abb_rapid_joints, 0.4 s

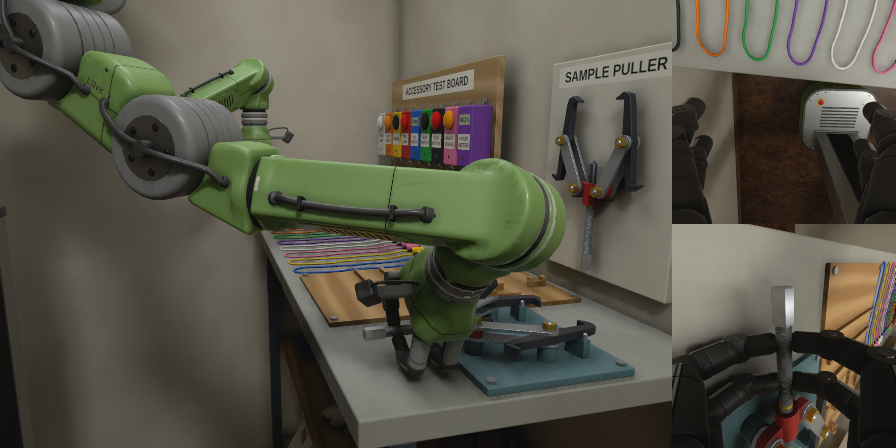R joints 40 10 34 43 160 149 1, 459 -318 19, 5 73 -68, 5 68 73, 6, tips 18 -11 129, 18 11 129, -18 11 130, -18 -10 129. L joints 27 -32 79 69 66 -154 129, 394 354 119, 0 0 -100, 0 -100 0, 126, tips 18 74 147, 18 -74 147, -18 -74 147, -18 74 147. Torso joints 788. Base. Camera 202 -838 259, 30 94 -18, 95 -31 -1
T_ROB_R: MoveAbsJ [39.8,9.8,34.0,43.2,159.5,148.7,1.1], vmax, fine, tool0;
T_ROB_R: g_MoveTo 5.9;
T_ROB_R: Set_thumb [17.8,-10.5,129.0];
T_ROB_R: Set_index [18.4,11.4,129.5];
T_ROB_R: Set_middle [-18.4,11.5,129.6];
T_ROB_R: Set_ring [-18.4,-10.4,128.7];
T_ROB_L: MoveAbsJ [26.8,-32.0,78.5,68.7,65.5,-154.3,128.6], vmax, fine, tool0;
T_ROB_L: g_MoveTo 126.1;
T_ROB_L: Set_thumb [18.4,74.0,146.6];
T_ROB_L: Set_index [18.4,-74.1,146.5];
T_ROB_L: Set_middle [-18.4,-74.1,146.5];
T_ROB_L: Set_ring [-18.4,74.1,146.5];
Set_torso [787.6];
Set_base [0.0,0.0,0.0];

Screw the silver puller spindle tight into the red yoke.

T_ROB_R: MoveAbsJ [40.4,10.7,33.5,42.1,159.8,149.1,0.4], vmax, fine, tool0;
T_ROB_R: g_MoveTo 0.0;
T_ROB_R: Set_thumb [18.7,-6.8,127.2];
T_ROB_R: Set_index [18.4,3.3,125.6];
T_ROB_R: Set_middle [-18.4,3.3,125.6];
T_ROB_R: Set_ring [-18.4,-3.7,125.9];
T_ROB_L: MoveAbsJ [26.8,-32.2,78.6,68.9,65.4,-154.3,128.7], vmax, fine, tool0;
Set_base [0.1,-0.2,0.0];
